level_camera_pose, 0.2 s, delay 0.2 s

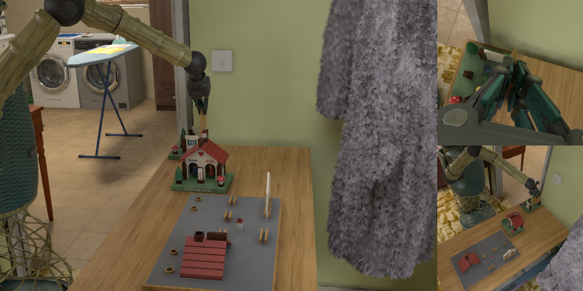R -71 480 1834, 9 85 52, 99 0 -16, 5. Camera 1469, -1 33 94, 100 2 0
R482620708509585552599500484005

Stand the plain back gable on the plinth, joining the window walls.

R482621708509585552599500484000
